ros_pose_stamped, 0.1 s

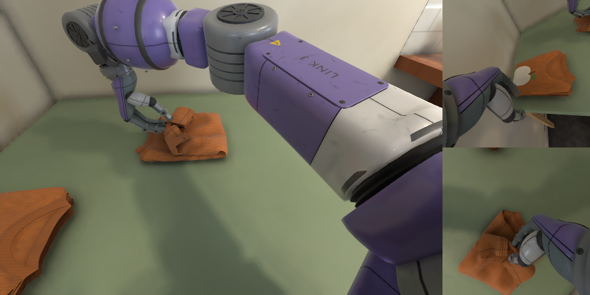R 597 -237 860, -48 -64 -60, 36 48 -80, 20, tips 15 29 125, 21 64 125, 4 64 125, -13 64 121. L 441 215 918, 0 0 -100, -99 13 0, 35, tips 15 -22 124, 21 -72 125, 4 -72 125, -12 -73 121. Base. Head -43 40. Camera 197 -58 1129, 56 -52 -64, -68 -73 0
right_pose: {position: {x: 0.5972, y: -0.2367, z: 0.8600}, orientation: {x: -0.285, y: -0.847, z: 0.425, w: 0.142}}
right_gripper: {position: 0.0195}
right_thumb: {thumb_x: 0.0145, thumb_y: 0.0294, thumb_z: 0.1246}
right_index: {index_x: 0.0208, index_y: 0.0637, index_z: 0.1254}
right_middle: {middle_x: 0.0041, middle_y: 0.0641, middle_z: 0.1255}
right_ring: {ring_x: -0.0126, ring_y: 0.0641, ring_z: 0.1213}
left_pose: {position: {x: 0.4412, y: 0.2151, z: 0.9177}, orientation: {x: -0.658, y: 0.753, z: 0.000, w: 0.001}}
left_gripper: {position: 0.0351}
left_thumb: {thumb_x: 0.0146, thumb_y: -0.0218, thumb_z: 0.1243}
left_index: {index_x: 0.0211, index_y: -0.0719, index_z: 0.1254}
left_middle: {middle_x: 0.0042, middle_y: -0.0719, middle_z: 0.1253}
left_ring: {ring_x: -0.0122, ring_y: -0.0725, ring_z: 0.1213}
base: {forward: 0.0000, left: 0.0000, turn_left: 0.000}
head: {pan: -0.749, tilt: 0.700}

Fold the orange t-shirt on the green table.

right_pose: {position: {x: 0.6068, y: -0.2239, z: 0.8623}, orientation: {x: -0.290, y: -0.864, z: 0.390, w: 0.130}}
right_gripper: {position: 0.0245}
right_thumb: {thumb_x: 0.0151, thumb_y: 0.0269, thumb_z: 0.1246}
right_index: {index_x: 0.0209, index_y: 0.0658, index_z: 0.1257}
right_middle: {middle_x: 0.0041, middle_y: 0.0664, middle_z: 0.1256}
right_ring: {ring_x: -0.0126, ring_y: 0.0669, ring_z: 0.1213}
left_gripper: {position: 0.0349}
left_thumb: {thumb_x: 0.0148, thumb_y: -0.0224, thumb_z: 0.1243}
left_middle: {middle_x: 0.0042, middle_y: -0.0713, middle_z: 0.1253}
left_ring: {ring_x: -0.0121, ring_y: -0.0719, ring_z: 0.1213}
base: {forward: -0.0001, left: 0.0000, turn_left: 0.000}
